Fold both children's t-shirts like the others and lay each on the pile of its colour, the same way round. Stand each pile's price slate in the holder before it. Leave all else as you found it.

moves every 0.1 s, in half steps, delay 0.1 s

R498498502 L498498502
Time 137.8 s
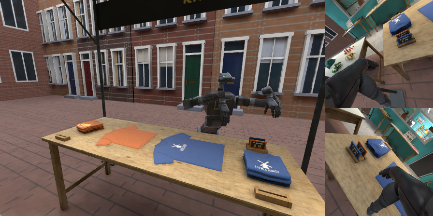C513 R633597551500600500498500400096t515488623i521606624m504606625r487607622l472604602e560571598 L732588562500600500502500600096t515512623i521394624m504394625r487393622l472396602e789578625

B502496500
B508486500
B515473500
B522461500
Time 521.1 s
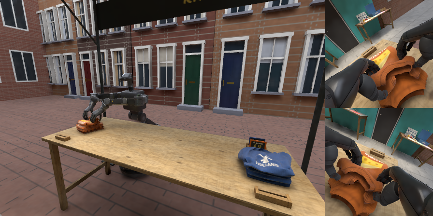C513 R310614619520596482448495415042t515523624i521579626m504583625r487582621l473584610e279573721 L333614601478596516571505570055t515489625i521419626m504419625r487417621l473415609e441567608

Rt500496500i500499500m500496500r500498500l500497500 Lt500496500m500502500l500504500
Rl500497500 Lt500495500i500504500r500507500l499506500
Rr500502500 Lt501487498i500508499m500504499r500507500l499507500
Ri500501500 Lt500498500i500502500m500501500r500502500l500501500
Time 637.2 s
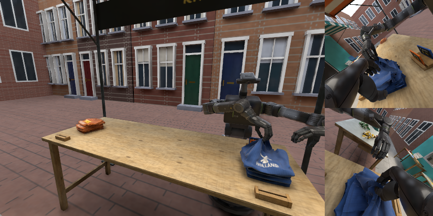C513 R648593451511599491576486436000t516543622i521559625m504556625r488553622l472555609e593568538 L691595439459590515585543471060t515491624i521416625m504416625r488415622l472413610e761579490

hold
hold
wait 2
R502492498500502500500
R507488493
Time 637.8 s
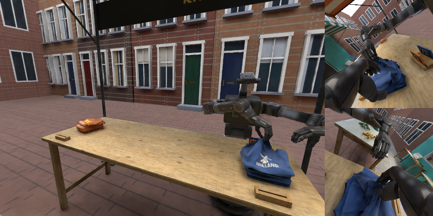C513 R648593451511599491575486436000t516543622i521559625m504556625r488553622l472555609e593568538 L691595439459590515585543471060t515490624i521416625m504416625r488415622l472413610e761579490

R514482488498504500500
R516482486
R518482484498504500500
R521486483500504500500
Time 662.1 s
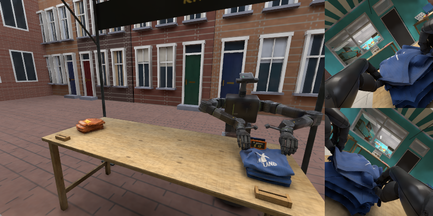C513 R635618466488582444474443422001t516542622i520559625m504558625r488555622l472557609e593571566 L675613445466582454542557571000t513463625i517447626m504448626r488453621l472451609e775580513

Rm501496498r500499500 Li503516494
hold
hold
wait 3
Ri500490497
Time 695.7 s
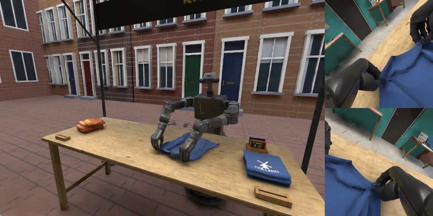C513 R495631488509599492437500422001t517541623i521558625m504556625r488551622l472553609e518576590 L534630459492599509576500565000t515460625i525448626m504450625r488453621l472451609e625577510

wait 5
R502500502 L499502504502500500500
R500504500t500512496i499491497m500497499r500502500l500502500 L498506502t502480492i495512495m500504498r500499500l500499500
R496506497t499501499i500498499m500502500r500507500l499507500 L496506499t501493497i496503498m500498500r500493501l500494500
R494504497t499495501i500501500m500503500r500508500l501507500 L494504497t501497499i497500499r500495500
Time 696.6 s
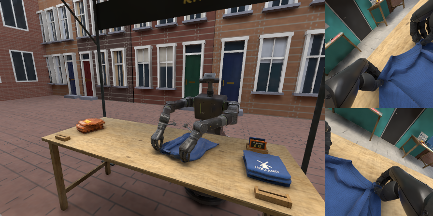C513 R494632488509599492437500422001t516541623i521557625m504556625r488553622l472555609e519577589 L533632459492599510576500565000t514460625i522447626m504449625r488451621l472450609e623578511

R494500497t499487501i500508500m500509500r500509499l500511500 L494500497t501505499i499492500m500492500r500491500l500490500
R496498497t499491501i500504500m500504500r500504500l501505500 L496498497t502501500i499498499m500497500r500497500l500496500
R496494497500502500500t499490501i500507500m500507500r500507500l500508500 L496494497t502507499i499494498m500492499r500493500l500493500
R498492498t500498500i500502500m500502500r500504501l500503500 L496494499t501503500i499497498m500496500r500497500l501497500
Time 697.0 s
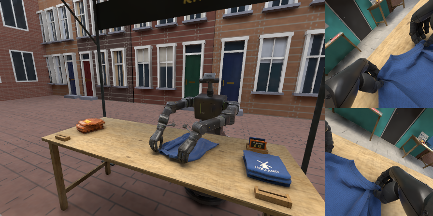C513 R493632487509599492437500422017t515531624i521563625m504563625r488561621l472564609e522578587 L532632458492599510576500565005t515463624i521443626m504443625r488444621l472442609e619579513

R498488500t500494500i500507500m500507500r500509500l500508500 L498488500t501509500i499491499m500492500r500492500l500492500
R498484502t500498500i500502500m500502500r500503500l500502500 L500484500t500504501i500496501m500497501r500495500l500495500
R498474502t500493500i500507500m500507500r500507500l500507500 L502474500t500508500i500493501m500493500r500491500l500491500
R504466503t500498500i500502500m500502500r500502500l500502500 L501466504t499503500i501498501m500497500r500496500l500496500
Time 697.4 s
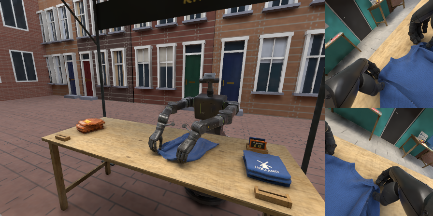C513 R492629486509599492436500423028t515525624i521568625m504569625r488569622l472571609e523577586 L531629457492599510576500565021t515471625i521435625m504435625r488436621l472434609e616578514

R509460509t500493500i500507500m500507500r500507500l500507500 L507460509t500507500i500493501m500493500r500492500l500492500
R514456514t500498500i500502500m500502500r500502500l500502500 L512458514t500502500i500499500m500498500r500498500l500498500
R516450518t500493500i500507500m500507500r500507500l500507500 L516452516t500506500i500494500m500494500r500494500l500494500
R521448523t500498500i500502500m500502500r500502500l500502500e479464521 L518448519t500501500i500499500m500499500r500499500l500499500e529468484
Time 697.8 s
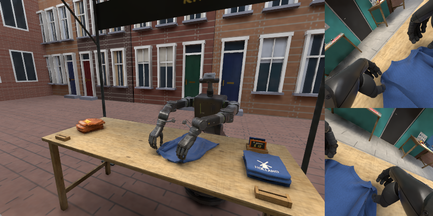C513 R494621487509599492436500423039t515520624i521574625m504574625r488575622l472577609e519572589 L532621458492599510576500565031t515476625i521430625m504430625r488429621l472428609e621574511

R520444527t500493500i500507500m500507500r500507500l500507500e476460527 L521444521t500506500i500494500m500494500r500494500l500494500e532462484
R524442532t500498500i500502500m500501500r500502500l500502500e476462527 L525442526500500498500t500502500i500499500m500499500r500499500l500499500
R527440536502500498500t500493500i500507500m500506500r500507500l501505500e478464529 L526442528502500498500t500507500i500494500m500494500r500494500l500493500
R529436540503498496500t500498500i500501500m500501500r500501500l500501500e479460531 L528438530502500498500t500502500i500499500m500499500r500499500l500499500
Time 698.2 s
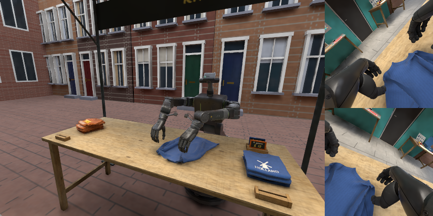C513 R498611492509599492436500423049t515515624i521579625m504579625r488580622l472582609e514563596 L536611462492599509576500565039t515480625i521426626m504426625r488426622l472424609e630565508

R530436547503498496500t500493500i500506500m500507500r500506500l500506500 L533436535503500496500t500507500i500494500m500494500r500494500l500494500
R531434553503500496500t500498500i500501500m500502500r500501500l500502500 L537432539503500496500t500501500i500499500m500499500r500499500l500499500
R532434557505500497500t500494500i500506500m500506500r500506500l500505499 L541436542505500497500t500506500i500493500m500494500r500493500l501494500
R534434559505500497500t500498500i500502500m500501500r500502500l500501500 L542436544t500501500i500498500m500499500r500498500l501499500
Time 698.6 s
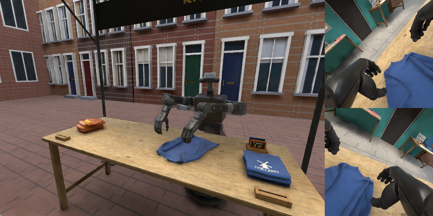C513 R504598502511599494436502423059t515510624i521584625m504584625r488584622l472586610e509555605 L542599469494599511576497565048t515485625i521422626m504422625r487421622l472419609e639558506

R536438562505500497500t500495500i500505500m500504500r500505500l501502500 L544438547505500497500t500507500i500493500m500493500r500493500l500494500
R537442566505500497500t500498500i500502500m500502500r500502500l500502500 L546440547t500502500i500499500m500498500r500499500l500498500
R537446566505500497500t500497500i500503500m500503500r500503500l500503499 L546444547505500497500t500507500i500494500m500493500r500494500l500494499
R538450564506500497500e495466538 L548448547503500494500t500506500i500494500m500494500r500494500l500496499e540466504
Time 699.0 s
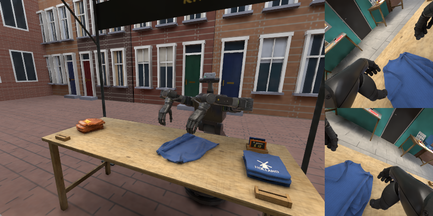C513 R512585516513599496436506423067t515506624i521588625m504588625r487589622l472590609e505548614 L553585479496599514575494566059t515490625i521416626m504416625r487416622l472413609e649552505

R538454564508502497500 L546452549501498492500l500496499
R538456564510504499500 L548456549499496490500l500498499
R538460562512504502500 L546460547500496488500l500499500
R538464562512504502500 L546462547500496488500
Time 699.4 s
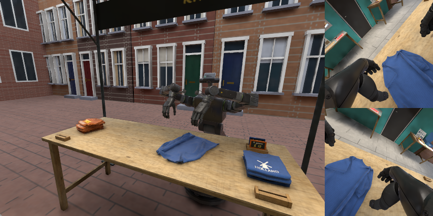C513 R519577528514599501435510425069t515505624i521589625m504589625r487590622l473590609e505542621 L561578488501599513574490567070t515495625i521411626m504411625r487410622l472409608e656545507

R536468560510504501500e505472523 L546466545499496490500
R534470557510504501500e505474523 L544470545499496490500
R533474553510504501500e505478519 L543474540499498492500
R529478551508502499500e503482519 L539478538499498492500
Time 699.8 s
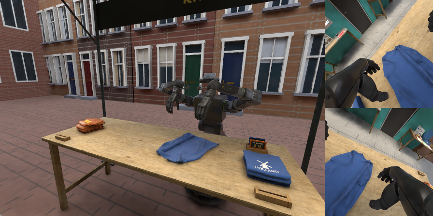C513 R526571540512599508432514428069t515505624i521589625m504589625r487590622l473590609e506536626 L571571497507599513571486569070t515496625i521411626m504411625r487410622l472409608e662540509

R526482546508502499500 L536480533501498492500
R523484540506502501500 L528482530501498494500
R515490524 L518490519501498496500
hold
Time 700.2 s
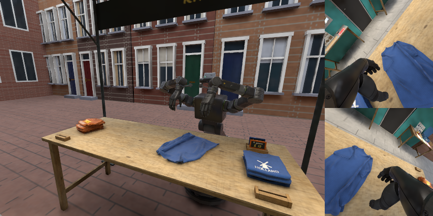C513 R531568548512599512431517430069t515505624i521589625m504589625r487590622l473590609e506534629 L577568503511599513569483570070t515496625i521411626m504411625r487410622l472409608e665538510

hold
hold
hold
B500499502
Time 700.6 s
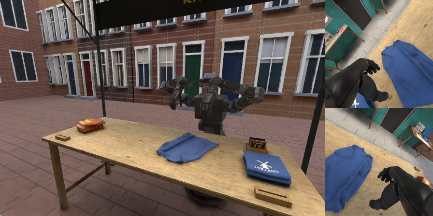C513 R531568549512599512431517430069t515505624i521589625m504589625r487590622l473590609e506534629 L577568503512598513569482571070t515496625i521411626m504411625r487410622l472409608e665538510

B499494509
B497487518
B495480528
B494474538
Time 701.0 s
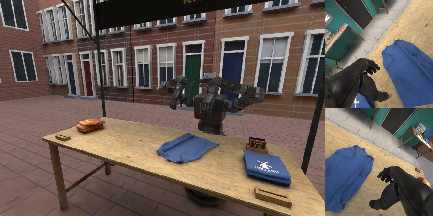C513 R532568547511599513435517426069t515505624i521589625m504589625r487590622l473590609e503534627 L581568504511598514565482574070t515496625i521411626m504411625r487410622l472409608e667538515

B494468548
B493463555
B492458562
B491454568
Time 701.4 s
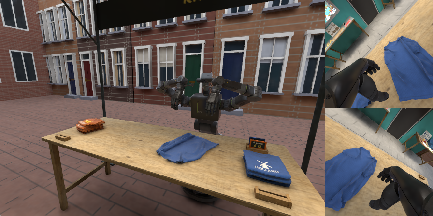C513 R535568546510599514445517418069t515505624i521589625m504589625r487590622l473590609e494534619 L589568509509598515555482582070t515496625i521411626m504411625r487410622l472409608e674538534

B491449574
B491446578
B491445581
B490444583
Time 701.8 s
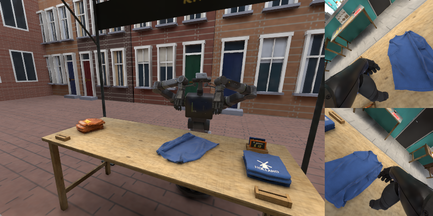C513 R540568543506599516467517407069t515505624i521589625m504589625r487590622l473590609e484534605 L601568521505598517533482593070t515496625i521411626m504411625r487410622l472409608e677538563

B490442585
B491443584
B491444582
L498498502 B491446578
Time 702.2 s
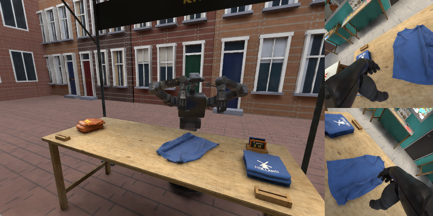C513 R545568542502599517487517402069t515505624i521589625m504589625r487590622l473590609e476534588 L610568533502598518512482598070t515496625i521411626m504411625r487410622l472409608e675538595

B491450574
B491454569
B492458562
B493463553
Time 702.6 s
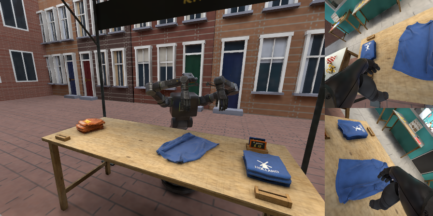C513 R551568542498599517511517402069t515505624i521589625m504589625r487590622l473590609e473534573 L615568548498598518489482598070t515496625i521411626m504411625r487410622l472409608e666538620

B494469545
B495475538
B496482528
B497488518
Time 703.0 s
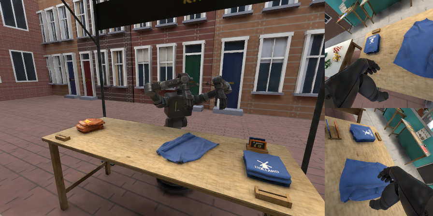C513 R553568542496599517522517404069t515505624i521589625m504589625r487590622l473590609e473534564 L617568556496598517478482596070t515496625i521411626m504411625r487410622l472409608e659538632

hold
hold
hold
hold
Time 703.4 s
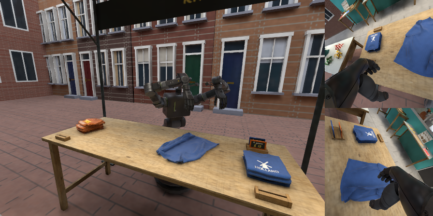C513 R554568542496599517523517404069t515505624i521589625m504589625r487590622l473590609e473534563 L617568557495598517477482596070t515496625i521411626m504411625r487410622l472409608e658538634

hold
hold
R490506499496500499500i500499500r500499500l500501500 L484504502498496500500t500499500r500501500
R482516496494502499500t500502500i500498500m500499500r500498500 L472514500498492500500t501494500i500502500m500502500l500501500
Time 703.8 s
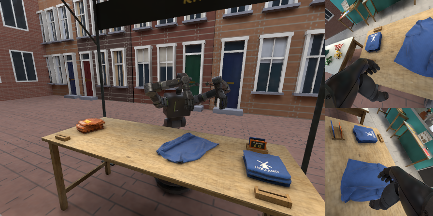C513 R554568542496599516523517404069t515505624i521589625m504589625r487590622l473590609e472534564 L617568557495598517477482596070t515496625i521411626m504411625r487410622l472409608e658538634

R473522494492504499500t501505500i500497500 L460520500498490498500t500499500i500499500m500501500
R469524492490504497500t501502500m500498500l500498500 L454522500496488497500t500494500i500503500m500503500r500502500l500501500
R467528491488504496500t500504500i500497500r500498500 L449526501496486497500t500501500i500501500m500501500
R467532491486504498500t500509500i500494500m500496500r500497500l500497500 L445530500496484497500t500497500i500501500r500502500l500501501
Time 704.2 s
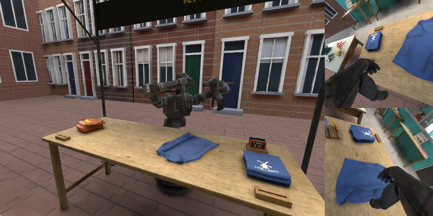C513 R549573540498599510521511403064t515508624i521587625m504588625r487588622l473589609e466537564 L609572556495599515469485594064t515491625i521412626m504413625r487412622l472410609e655537630

R467534491486504498500t500501500i500499500m500499500 L445532500496484497500t500491500i500504500m500503500
R467538489486504498500t500506500i500496500m500497500r500497500l500498500 L443536502494484499500t500501500i500499500m501500500r500502500l500502500e470488472
R465542487484504498500t500498500i499500500m500498500 L441540504494482499500t500497500i500502500m500502500l500502500
R465542487484506496500t500500499i500498500m500497500r500498500l500498500 L441540504494482497500t500504500i500502500r500502500l500502500
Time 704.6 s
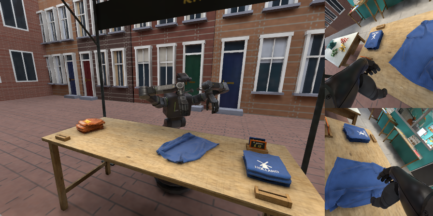C513 R542581537500600500518501402055t515513624i521582625m504585625r488585622l473586609e458542564 L598580556495599511458488590059t515488625i521414626m504414625r487414622l472412609e649535624

R465544489484506498500t500502500i500498500m500499500r500498500 L441542504496482497500m500502500
R467546487484506498500t500501500m500497500r500497500l500498500 L441544504496482497500t500501500i500501500m500502500r500502500l500502500
R469548488484506498500t500503500m500499500e471522508 L443548506496484497500t500498500m500501500
R471548488484506498500t500507500i500496500m500497500r500498500l500498500e477522507 L444548508494484497500t500492499i500502499m500501499r500502500l500502500
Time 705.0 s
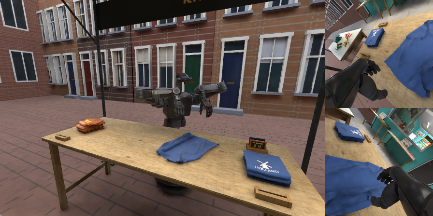C513 R535592533502599488513488402052t515514624i521580625m504582625r488581622l473583609e451548566 L584590556496600507446492584058t515489625i521416626m504416626r488416622l472415609e640535615

R473546490484506500500t500501500i500499500m500499500 L446548511494486497500t500501500i500500499m500501500
R475548490484506500500t500505500i500497500m500498500r500498500l500498500 L450548513496486497500t500495500i500504500m500504500r500502500l500501500e446502464
R477548489484506498500t500497500i500501500m500498500 L451550517496486497500t500503500i500502500m500502500
R477546489486506498500t500498500i500499500r500498500 L453548520496486497500t500500499m500502500r500502500l500501500
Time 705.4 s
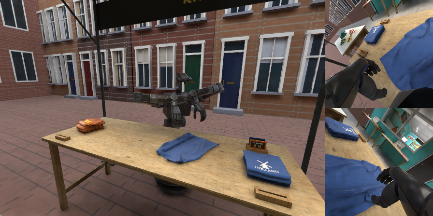C513 R530601530502598478509478403046t515518624i521578625m504580625r488580622l473582609e447554566 L574599558497600504438495578052t515486625i521418625m504419625r488417622l472416609e629535608

R479544491486506500500m500498500l500499500 L457548520496488497500t500502500l500501500
R483542492486506500500t500499500m500499500l500499500 L461544519496490497500t500499500l500502500
R485540492488504498500m500499500 L467542520498490498500i500501500m500501500r500501500l500501500
R487536492490504499500r500499500l500499500 L469538518498490500500t500499500r500501500l500501500
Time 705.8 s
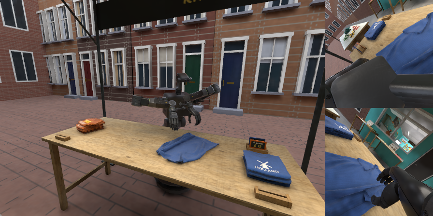C513 R526610527502595468505468405047t515516624i521577625m504578625r488578622l473580609e445560566 L565610561499600501432499573052t515486624i521419625m504420625r488419622l472418609e620538602

R489532494490504499500t500505500i500497500m500499500 L473534516498492500500t500495500i500503500m500502500
R493526495492504501500t500501500i500499500e499514496 L478528515498492498500t500499500i500501500m500501500
R496516497e500504498 L488516510t500501500e480518487
R500504500498500500500i500501500e502496500 L495504505t500502500
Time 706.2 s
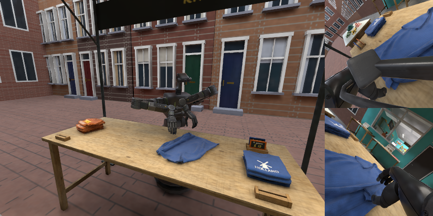C513 R523617525501593463503463407043t515518624i521576625m504577625r488578622l473580609e445563565 L560616564501600500427500569048t515484624i521421625m504421625r488420622l472418609e613542598

Re498500502
hold
hold
R500496502
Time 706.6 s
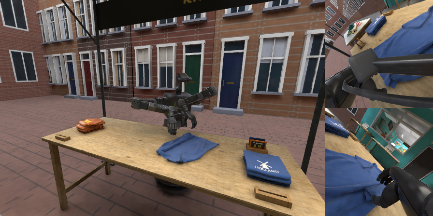C513 R523617525501593463503463407045t515517624i521577625m504577625r488578622l473580609e445563565 L560617564501600500427500569049t515485624i521421625m504421625r488420622l472418609e614542598

L502498502
L504498503
hold
hold
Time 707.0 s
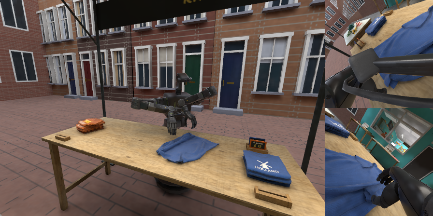C513 R523617525502593463503463407045t515517624i521577625m504577625r488578622l473580609e444563565 L560617564501600500427500569049t515485624i521421625m504421625r488420622l472418609e614542598

hold
Rt500502500i500498500m500499500r500498500l500498500 L501494508497506506500
Rt500501500i500499500r500499500l500499500 L502492514497514510500
R500500500500504500500 L504488517494518511500
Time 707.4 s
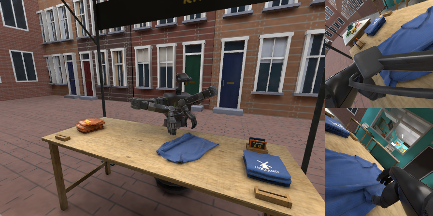C513 R523617525502593463503463407043t515518624i521575625m504576625r488577622l473579609e444563565 L560616565497600499430499572049t515485624i521421625m504421625r488420622l472418609e617542599

R500504498502506500500r500499500l500499500 L503488519497518510500
R497510495502506500500t500505500i500497500m500499500 L503488519497516510500
R495512495502508500500t500502500i500498500m500498500r500497500l500497500 L503490519497516510500
R495514495502510500500t500503500i500498500 L501490518496516512500
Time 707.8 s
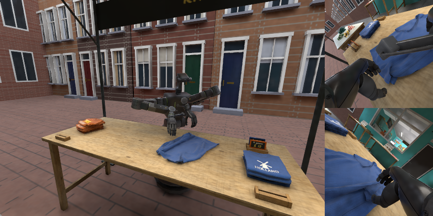C513 R522619524500593464498464407038t515521624i521573625m504575625r488575622l473577609e446564564 L560614569489599497441496581049t515485624i521421625m504421625r488420622l472418609e624542602

R499514494504510501500t501509498i500495499m500496499r500497500l500497500 L502490516497516510500
R499516494504510501500t500499500i500499500m500499500 L503494510497510506500
R497516494504510501500t500504500i500497500m500498500r500497500l500497500
R495518493504512501500t499498501
